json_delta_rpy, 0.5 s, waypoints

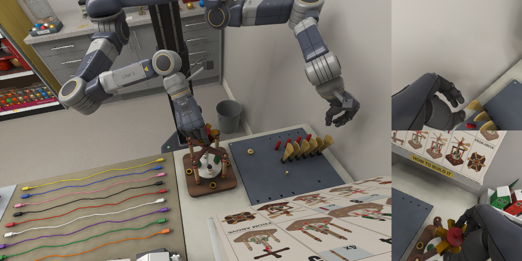R 501 43 244, -5 28 -96, 100 -4 -6, 34, tips 15 13 125, 15 80 125, 6 44 74, -10 40 66, -22 39 60. L 537 478 202, 0 0 -100, -13 -99 0, 10, tips 15 -34 124, 24 -59 126, 7 -60 125, -10 -40 67, -21 -40 60. Base. Camera 883 -16 708, -65 5 -76, 19 98 -9

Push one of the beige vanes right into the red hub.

{"right": {"position": {"x": 0.1, "y": 0.2, "z": 0.2}, "rotation": {"roll": 0.1, "pitch": 0.1, "yaw": 0.2}, "grip": 0.34, "index": {"index_x": 0.0, "index_y": -0.8, "index_z": 0.2}, "middle": {"middle_x": 0.0, "middle_y": -0.1, "middle_z": 0.4}, "ring": {"ring_x": 0.1, "ring_y": 1.0, "ring_z": -1.1}, "little": {"little_x": 0.6, "little_y": 0.4, "little_z": -0.5}}, "left": {"position": {"x": 2.7, "y": 31.9, "z": -66.3}, "rotation": {"roll": -0.1, "pitch": -0.2, "yaw": 7.2}, "grip": 0.10, "thumb": {"thumb_x": 0.1, "thumb_y": -0.3, "thumb_z": 0.4}, "index": {"index_x": 0.0, "index_y": 0.6, "index_z": -0.5}, "middle": {"middle_x": -0.5, "middle_y": 0.4, "middle_z": -0.5}, "ring": {"ring_x": -0.1, "ring_y": 0.1, "ring_z": -0.7}, "little": {"little_x": 0.3, "little_y": 0.0, "little_z": 0.0}}, "base": {"forward": -0.2, "left": -0.1, "turn_left": 0.0}}
